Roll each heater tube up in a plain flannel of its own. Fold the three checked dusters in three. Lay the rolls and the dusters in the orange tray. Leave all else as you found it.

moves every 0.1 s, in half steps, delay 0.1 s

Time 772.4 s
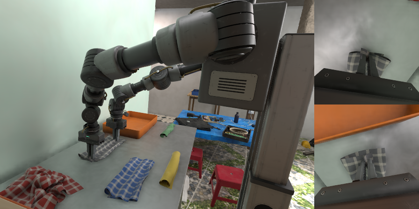C512 R446611485500600501596500471007e505513476 L430611431500600500404500529007e454505388

R502500499500500500506 L500500500500500500506
hold
R503498501500500500511 L502500499500500500511
R504498500 L506500499e498492496
R505500497500500500506 L508498498500500500506
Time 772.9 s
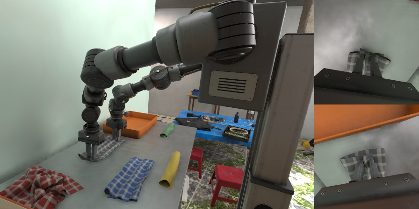C512 R447611485500600501596500471018e505512477 L430611431500600500404500529018e454504388

R508500498 L508498498
R510500498500500500506 L507500497500500500506
R510500498 L510500498
R509500496500500500505 L510500498500500500505
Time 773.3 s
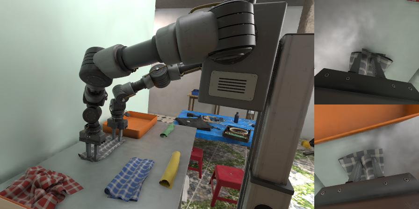C512 R448611485500600501596500471030e504510480 L432611431500600500404500529030e454504387

R507498497 L508500498
R507498497500500500506 L508500498500500500506
R508500498 L507500497
R506500499 L505498497
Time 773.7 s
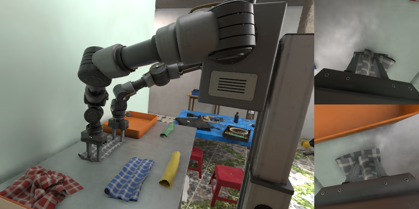C512 R450611484500600501596501471041e504508485 L434611431500600500404500529041e453504386

hold
R504498498 L503498501
hold
R503498501 L502498499
